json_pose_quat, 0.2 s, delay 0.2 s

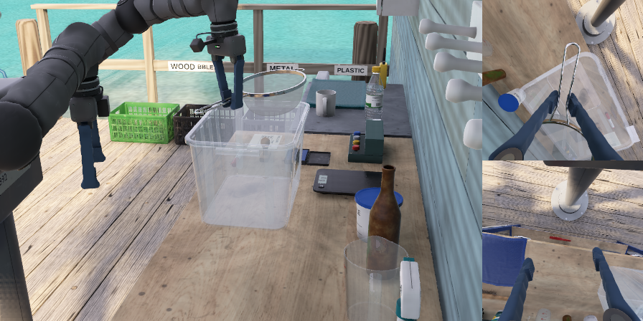R 327 -94 269, 0 0 -100, -20 98 0, 124. L 588 194 328, 8 -2 -100, -68 73 -7, 17. Camera 730 -1185 729, -8 92 -37, 100 8 -2
{"right": {"position": [0.327, -0.094, 0.269], "rotation": [0.000, 0.103, -0.995, -0.001], "gripper": 0.124}, "left": {"position": [0.588, 0.194, 0.328], "rotation": [0.034, -0.367, 0.929, -0.025], "gripper": 0.017}}

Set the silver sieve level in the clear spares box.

{"left": {"position": [0.577, 0.266, 0.324], "rotation": [0.016, -0.466, 0.885, -0.007], "gripper": 0.000}}
